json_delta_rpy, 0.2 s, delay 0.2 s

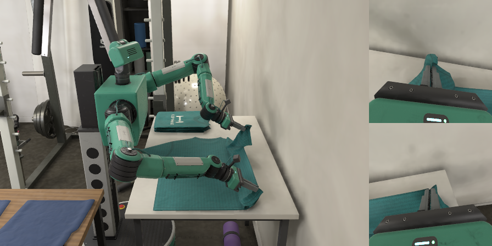R 660 -452 873, 87 0 -49, 0 -100 0, 4. L 670 4 939, 88 1 -47, 1 -100 -1, 4. Base. Camera 422 -1610 1657, -4 92 -39, 100 3 -2

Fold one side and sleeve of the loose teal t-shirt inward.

{"right": {"position": {"x": 8.7, "y": -0.2, "z": -6.6}, "grip": 0.00}, "left": {"position": {"x": 13.9, "y": -0.8, "z": -9.3}, "rotation": {"roll": 0.2, "pitch": 0.0, "yaw": 0.2}, "grip": 0.00}}
